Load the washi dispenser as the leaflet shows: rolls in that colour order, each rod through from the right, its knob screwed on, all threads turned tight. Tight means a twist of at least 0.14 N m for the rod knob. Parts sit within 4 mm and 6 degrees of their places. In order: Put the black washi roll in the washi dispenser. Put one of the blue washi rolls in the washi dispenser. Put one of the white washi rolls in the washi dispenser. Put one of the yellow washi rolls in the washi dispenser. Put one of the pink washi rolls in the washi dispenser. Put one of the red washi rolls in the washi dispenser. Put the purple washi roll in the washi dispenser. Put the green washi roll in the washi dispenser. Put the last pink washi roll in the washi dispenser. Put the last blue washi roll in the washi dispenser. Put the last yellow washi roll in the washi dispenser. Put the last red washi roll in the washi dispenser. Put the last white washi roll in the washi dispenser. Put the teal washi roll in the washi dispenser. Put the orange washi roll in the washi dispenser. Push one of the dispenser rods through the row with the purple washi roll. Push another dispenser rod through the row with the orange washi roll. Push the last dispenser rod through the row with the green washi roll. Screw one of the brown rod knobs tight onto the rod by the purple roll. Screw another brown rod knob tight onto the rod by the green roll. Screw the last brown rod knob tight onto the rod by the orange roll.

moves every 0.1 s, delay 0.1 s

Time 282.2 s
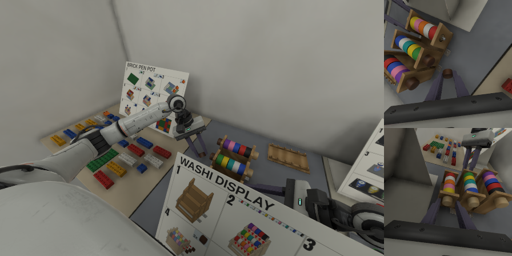C539 R544614301438562548553488584047e619570201 L512617346539590482408536482031e422573322

L495499480470478509500
L495499480470479510500
L495498480469480511500
L495497480469481512500
L496497481470482514500
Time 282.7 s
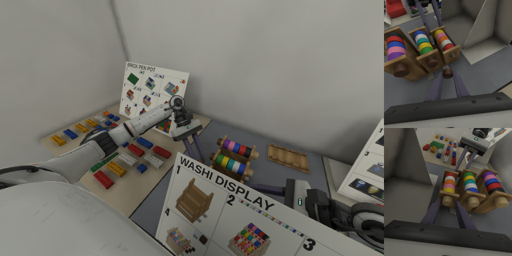C539 R544614301438562548553488584047e619570200 L509616333537574444426488434031e428576322

L496497481470482515500
L496497482469483515500e501503498
L496496483470484514500e498502498
L497496487476487512500
L498498491483490509500
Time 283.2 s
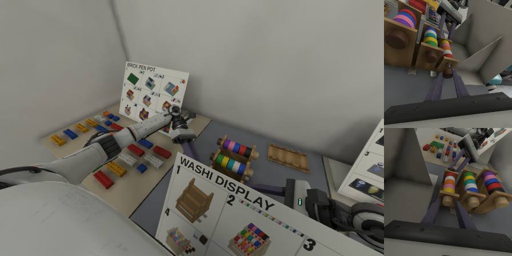C539 R544614301438562548553488584047e619570200 L507614325541549423455438436031e429578322

L499499495490494505500
hold
L500500500500500500490
hold
hold
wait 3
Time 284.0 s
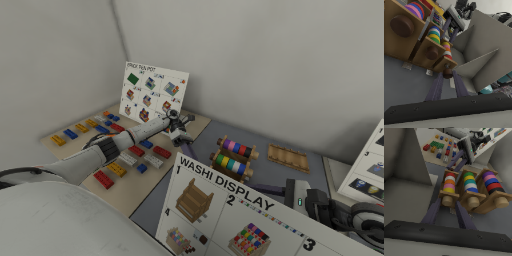C539 R544614301438562548553488584047e619570200 L507614323543543421463428441031e428579320

R500500499500500501500 L505500496
L510500493
R500500499 L510500493
L508500495
L504500497500500499500
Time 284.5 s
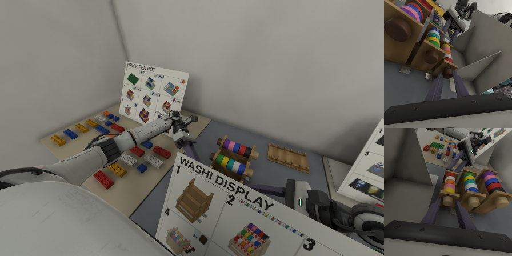C539 R544614301437561548553488584047e619570200 L510613321543543421463428441031e429580320

hold
hold
R502500499 L498500501
R504500498500500500473 L495500503
R504500498
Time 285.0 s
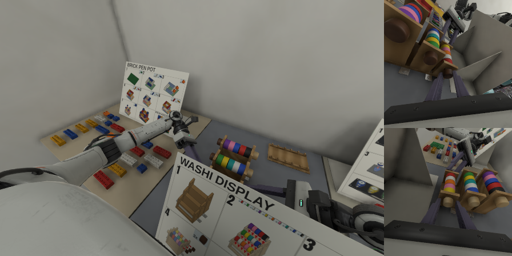C539 R545614300437561548553488584047e619570200 L510614320544542421463428441031e429580320

L499500501
R500500500
hold
hold
hold
R497500501
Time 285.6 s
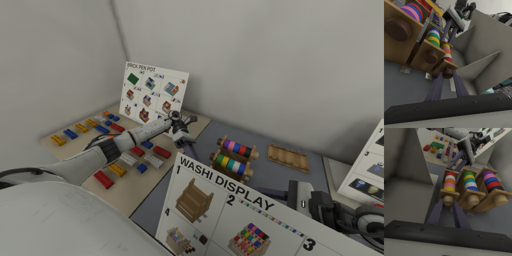C539 R546614300437561548553488584031e619570199 L510614321544542421463428441031e428580320

R496500502
R497500502
hold
hold
hold
L501500499
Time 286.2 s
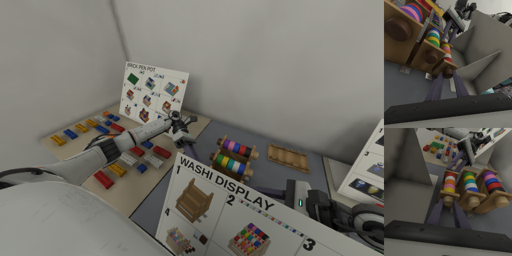C539 R545614301437561548553488584031e619570200 L510614321544542421463428441031e428580320

hold
L501500499
hold
L502500499
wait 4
L500500499
L501500499
L502500499
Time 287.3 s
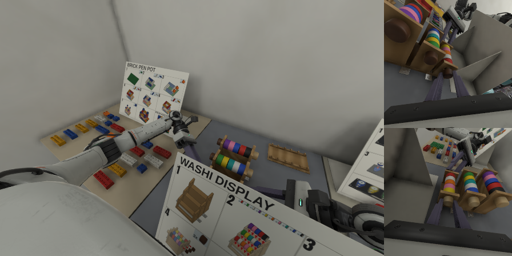C539 R544614301437561548553488584031e619570200 L510613320544542421463428441031e429580320

L503501498
L502501498
R499500500 L502501498
hold
L502501498
L502500498
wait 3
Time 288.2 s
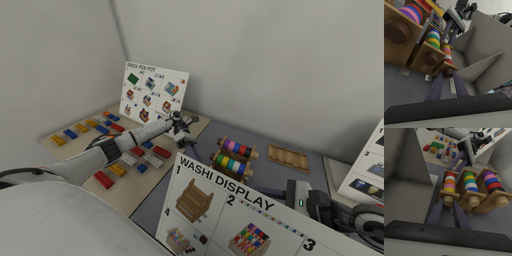C539 R545614300437561548553488584031e619570200 L511613320544543421463428441031e429580320

L502500498
hold
hold
L502501498
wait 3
L503500498
L502500499
L502501499
L503501499500500500500
L503500499
L502499499
hold
L502500498
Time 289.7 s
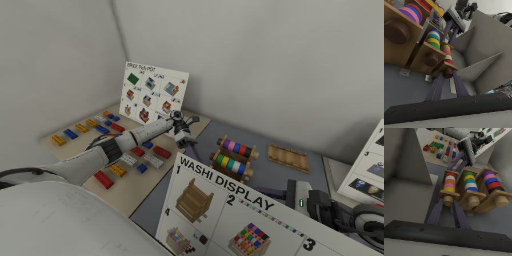C539 R545614300437561548553488584031e619570200 L511613320543543421463428441031e429580320

L501499497
hold
L501500497
L501501497
L501501496
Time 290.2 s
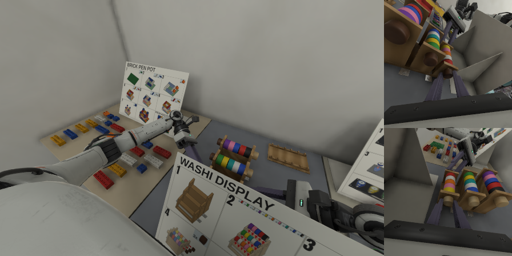C539 R545614300437561548553488584031e619570200 L511613320544543421463428441031e429580320

L501502496
L501503497
L502503497
hold
L502504497
L502504498
L502504499
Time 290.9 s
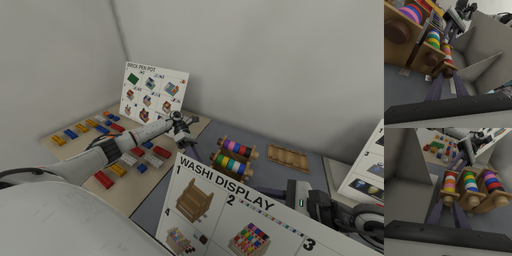C539 R545614300437561548553488584031e619570200 L511613320544542421463428441031e429580320

L503503500
R498500501 L503502500500500501500
L502500500
L502499499499499501500
L502498498
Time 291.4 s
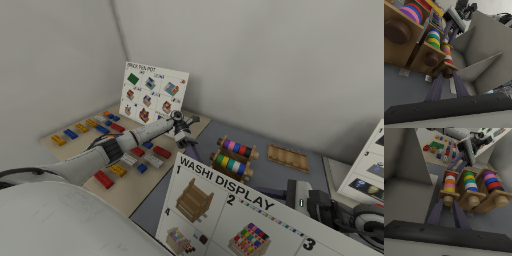C539 R545614300437561548553488584031e619570200 L511613320543542420463428442031e430580320

hold
L502498499
L502499499
hold
L502499499500500499500
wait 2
L503499498
hold
L502498499
hold
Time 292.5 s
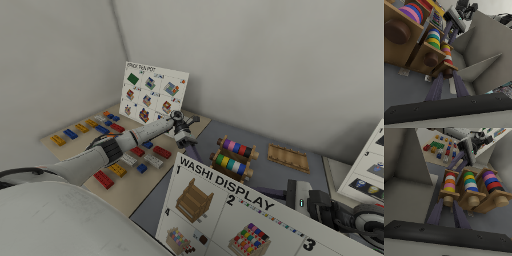C539 R545614300437561548553488584031e619570200 L511613320543543420464427442031e430580320

hold
L503499499
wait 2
L502498499
L502497499
L502496498
hold
L501497497
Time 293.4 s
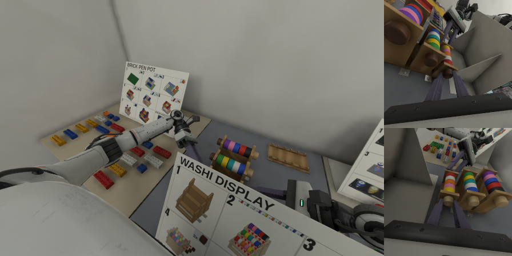C539 R545614300437561548553488584031e619570200 L511613320543543420465427441031e430580320

L501496497
L501496496
L501496495
hold
L501497495500501499500
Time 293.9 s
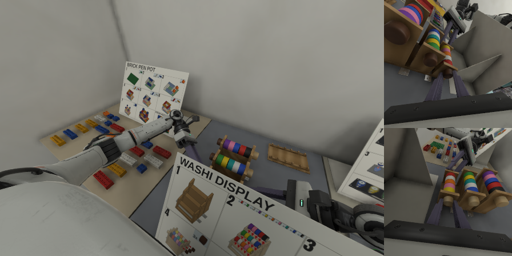C539 R545614300437561548553488584031e619570199 L511613320543544421465427441031e428580320

L502499496
L502499497500500500500
L502500498501500500500
L501501500501500499500
L500501501
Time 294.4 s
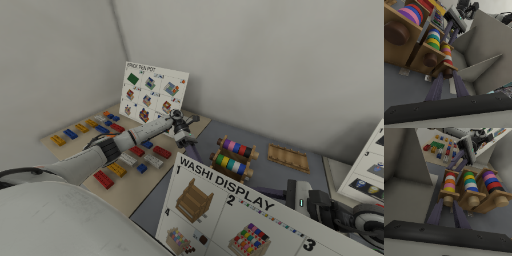C539 R545614300437561548553488584031e619570200 L511613320543545422465428439031e428580320

L501501501500500499500
L502500500
L503499499
L502500499
L502501498
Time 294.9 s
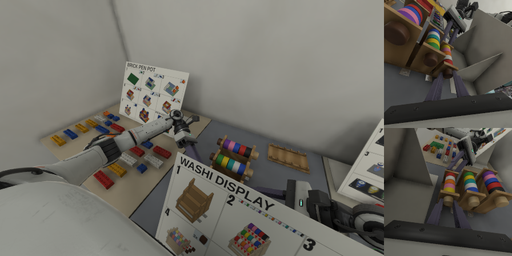C539 R545614300437561548553488584031e619570200 L511613320543545422464429440031e429580320

L501501498
L501501498
L501501497
L501502497
L501503498
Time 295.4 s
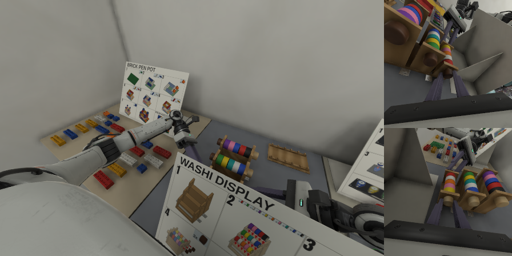C539 R545614300437561548553488584031e619570200 L511613320544545422464429439031e428580320

L501504497
L501505497
L501506498
L502506498
L502504498
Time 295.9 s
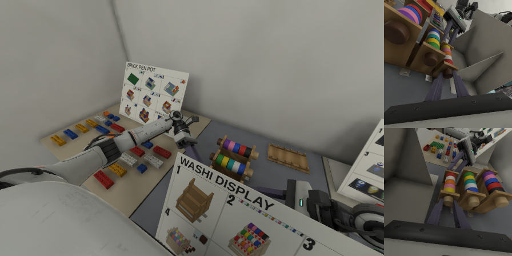C539 R545614301437561548553488584031e619570200 L511614320544544422463429440031e429580320

L502502499500500501500
L502501499
L501501499500500500500
L500500499499500500500
L499499500
L499499500
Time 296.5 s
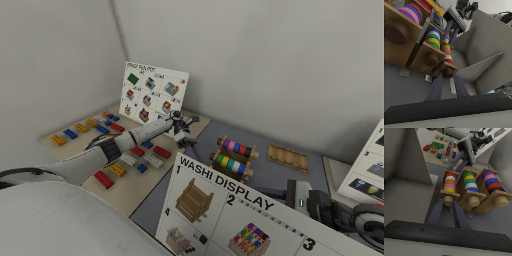C539 R545614300437561548553488584031e619570200 L511613320543544421464428440031e429580320

L500499499
L502499499
hold
hold
L502500499
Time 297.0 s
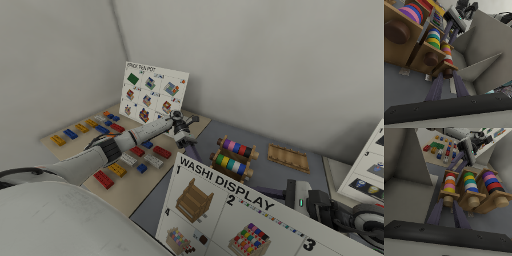C539 R545614301437561548553488584031e619570200 L511613320543544421464428441031e429580320

L503500500
L503500500
L503500501
L503499501
hold
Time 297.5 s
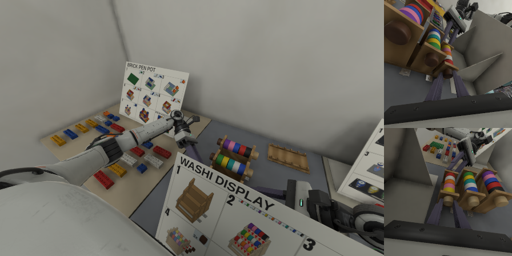C539 R545614301438561549554488584031e619570200 L512613321543543421464428441031e430580321

L504498501
hold
L504497501
hold
L503498501
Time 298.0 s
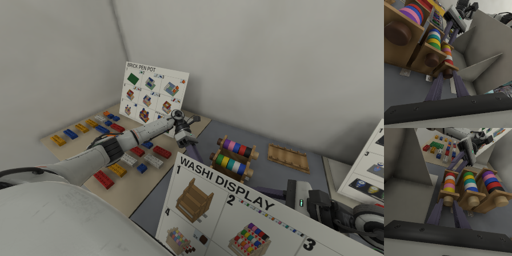C539 R545614301437561549553488584031e619570200 L512613321542544421464428441031e431580321

L502499500
hold
L503499499
L503499500
L503497500
L503496501
L503496501
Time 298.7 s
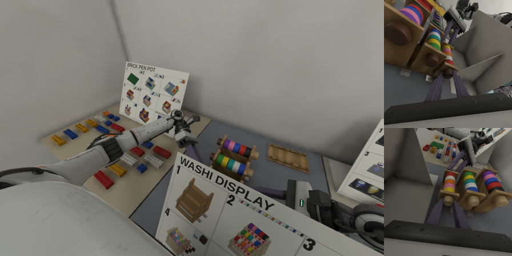C539 R545614300437561548553488584031e619570200 L512613320543544421464428441031e430580321

L504496501
L503495501
hold
L503494500
hold
